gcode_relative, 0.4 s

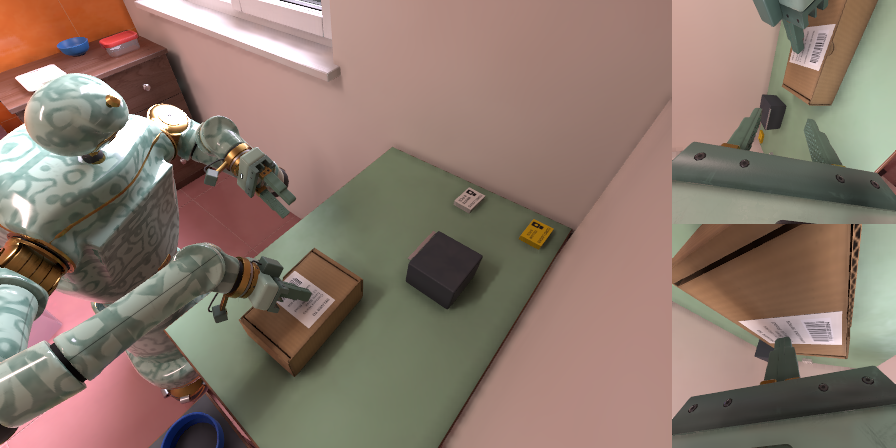R 658 -109 95, 62 33 -71, -71 61 -34, 0. L 578 44 173, 80 -37 -47, -43 19 -88, 60. Base. Camera 841 -411 686, -21 62 -75, 96 26 -6

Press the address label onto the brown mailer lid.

T1 G91 G1 X-0.6 Y0.4 Z-4.4 A0.0 B0.0 C0.0 S1.3
T2 G91 G1 X0.5 Y5.6 Z3.4 A0.4 B0.8 C0.2 S59.9
